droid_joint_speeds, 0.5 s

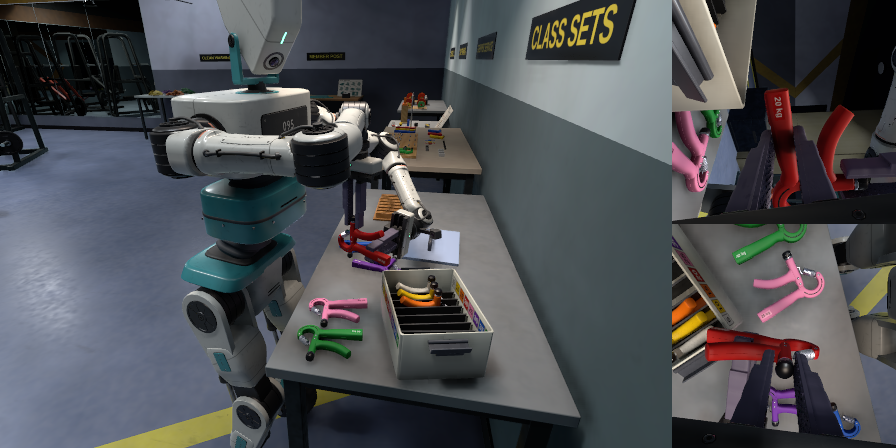R joints 93 6 -85 111 -86 94 30, 301 40 232, 0 0 -100, -97 26 0, 22. L joints 59 46 -101 86 -3 63 147, 352 31 157, -26 -96 0, 9 -3 100, 21. Torso joints 388. Base. Camera 616 -768 606, -38 83 -40, 91 41 -1

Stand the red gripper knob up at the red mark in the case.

[0.00, 0.00, 0.00, 0.00, 0.00, 0.00, 0.00, 1.00, 0.00, 0.00, 0.00, 0.00, 0.00, 0.00, 0.00, 0.73, 0.000, 0.000, 0.000, 0.000]
